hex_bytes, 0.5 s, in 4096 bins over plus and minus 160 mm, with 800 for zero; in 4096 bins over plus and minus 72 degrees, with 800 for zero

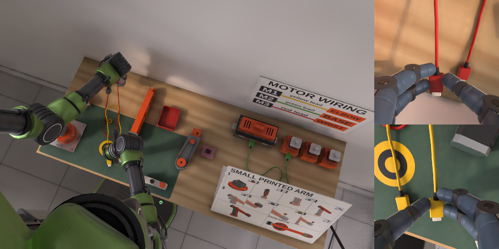R -284 1234 230, -4 100 7, 99 3 13, 10, tips 0 -15 145, 12 9 146, -12 14 147. L -315 1219 555, 6 99 14, -99 5 9, 10, tips 0 15 145, 12 -10 146, -12 -14 147. Base. Camera 1285, -1 96 28, 100 1 0

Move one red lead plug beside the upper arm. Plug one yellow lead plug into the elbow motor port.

A4FA7161890891C73BFFF800800800800800800800800800ABF85231B8916379E5FFF800800800800800800800800800800800800
